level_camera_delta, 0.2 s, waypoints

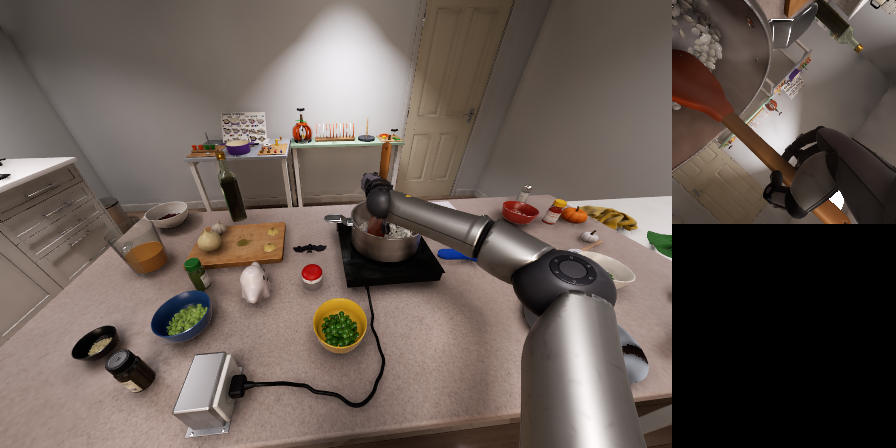R 139 285 607, 65 18 74, -75 1 66, 7, tips 15 25 91, 15 52 91, 5 38 53, -8 37 47. Base. Head -6 35. Camera 1465, 0 58 81, 100 0 0

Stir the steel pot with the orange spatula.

R519500523500500500493t503523486i505477482m500500500r500500500 B500500500
